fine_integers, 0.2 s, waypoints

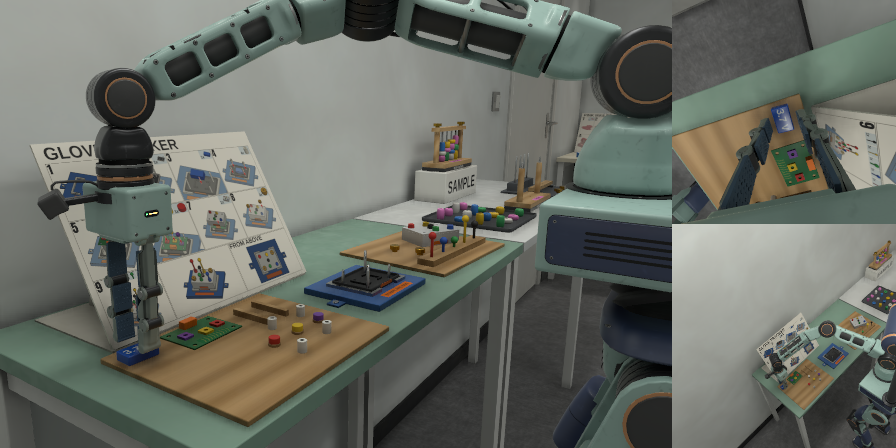R 517 400 867, 0 1 -100, 100 -7 0, 42. Base. Camera -53 812 1147, 54 -82 -22, -83 -55 1
51702,39980,86707,-22961,-21381,-96,4152,0,0,0

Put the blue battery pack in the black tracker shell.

51702,39980,85507,-22805,-21423,-134,4152,9,54,3
